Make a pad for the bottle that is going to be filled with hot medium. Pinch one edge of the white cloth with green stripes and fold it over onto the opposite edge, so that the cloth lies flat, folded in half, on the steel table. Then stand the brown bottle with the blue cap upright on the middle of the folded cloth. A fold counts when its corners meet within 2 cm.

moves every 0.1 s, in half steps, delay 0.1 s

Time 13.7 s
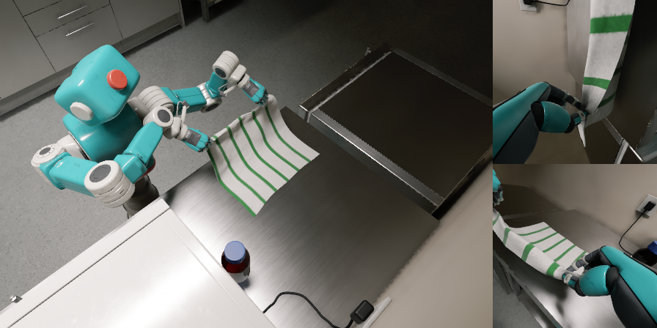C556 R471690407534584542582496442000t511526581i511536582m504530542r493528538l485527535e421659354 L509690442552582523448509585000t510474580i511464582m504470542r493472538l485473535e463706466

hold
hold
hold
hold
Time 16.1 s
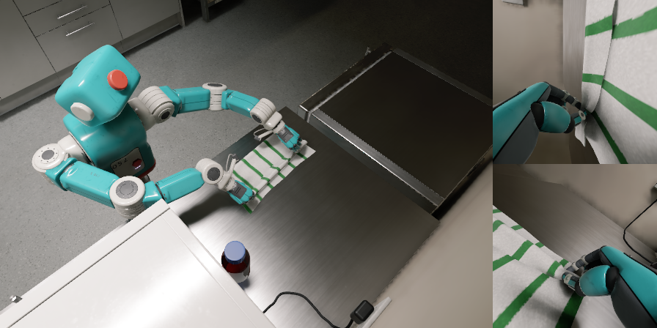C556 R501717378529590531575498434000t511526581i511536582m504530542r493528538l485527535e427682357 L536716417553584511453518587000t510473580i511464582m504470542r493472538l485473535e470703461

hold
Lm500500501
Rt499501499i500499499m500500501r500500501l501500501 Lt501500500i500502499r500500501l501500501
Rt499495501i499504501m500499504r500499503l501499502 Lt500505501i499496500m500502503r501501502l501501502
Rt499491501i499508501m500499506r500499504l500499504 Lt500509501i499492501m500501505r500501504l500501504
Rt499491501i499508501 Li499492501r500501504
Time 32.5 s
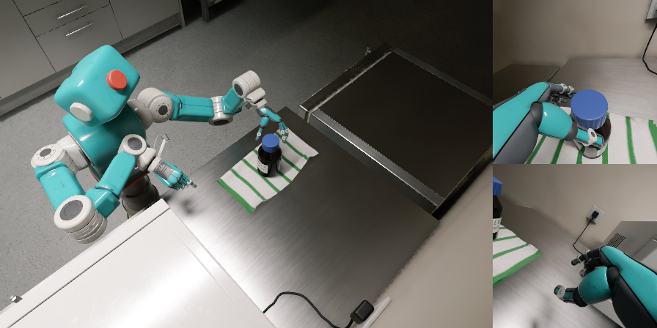C556 R460692373551586506565465432023t510509582i510553583m504529549r493527544l485526539e409667336 L515687406492572431401500511063t510507581i514431582m503431583r492431580l482434569e475707449

L501460535i500499500
L500450543e510456529
L500444548e507450533
L502442547
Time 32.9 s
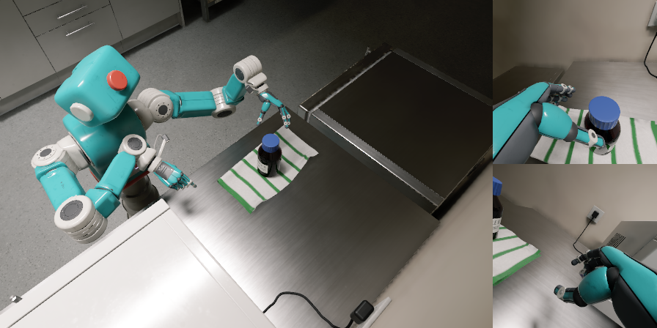C556 R460692373551586506565465432023t510509582i510553583m504529549r493527544l485526539e409668336 L516676416492572431401500511063t510508581i514430582m503430583r492430581l482433569e477698455

L501442545
L500444540
L500452533
L498462525
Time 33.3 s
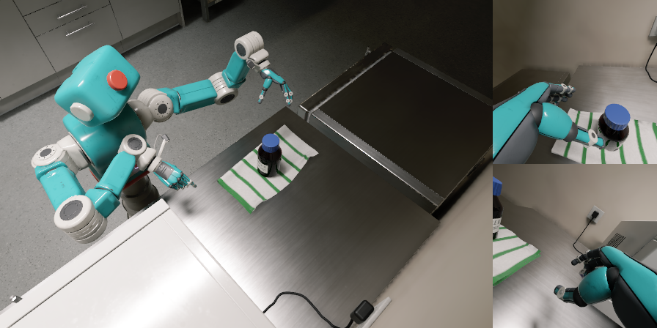C556 R460692373551586506565465432023t510509582i510553583m504529549r493527544l485526539e409668336 L517666423492572431401501511063t510508581i514430582m503430583r492430581l482433569e478688459

L497478514
hold
hold
hold
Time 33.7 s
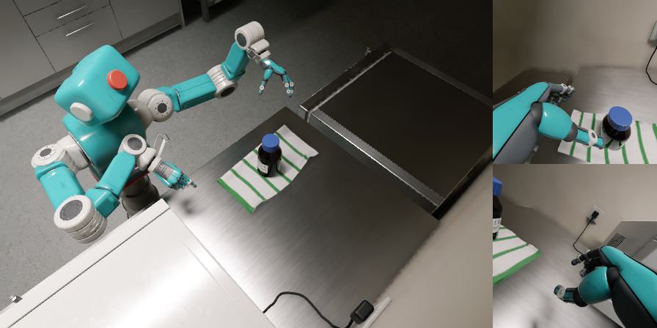C556 R460692373551586506565465432023t510509582i510553583m504529549r493527544l485526539e409668336 L517664425493572431401501511063t510508581i514430582m503430583r492430581l482433569e478685460

hold
hold
L496500501
hold
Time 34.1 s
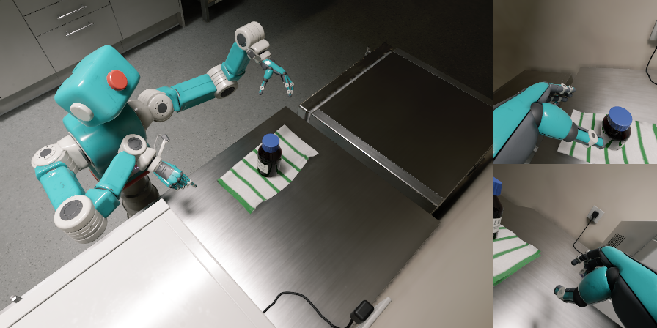C556 R460692373551586506565465432023t510509582i510553583m504529549r493527544l485526539e409668336 L517664425493572431401501511063t510508581i514430582m503430583r492430581l482433569e478685460

hold
hold
hold
hold
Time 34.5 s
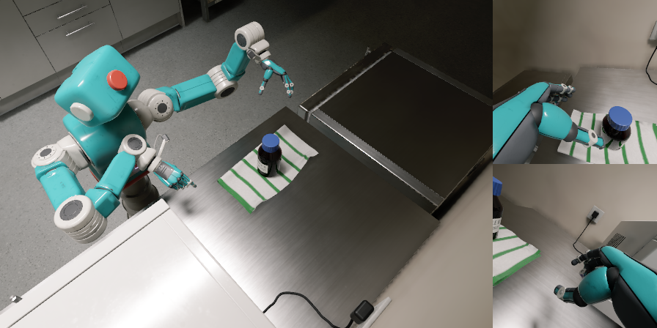C556 R460692373551586506565465432023t510509582i510553583m504529549r493527544l485526539e409668336 L517664425493572431401501511063t510508581i514430582m503430583r492430581l482433569e478685460

done
